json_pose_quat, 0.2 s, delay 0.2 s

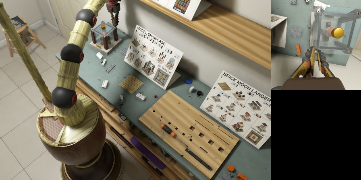R 682 487 196, 0 1 -100, -40 92 1, 8. Base. Camera -65 -753 1298, 35 47 -81, 79 -61 -1
{"arm": {"position": [0.682, 0.487, 0.196], "rotation": [0.001, -0.202, 0.979, 0.003], "gripper": 0.008}, "base": [0.000, 0.000, 0.000]}

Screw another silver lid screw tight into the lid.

{"arm": {"position": [0.682, 0.487, 0.191], "gripper": 0.000}}
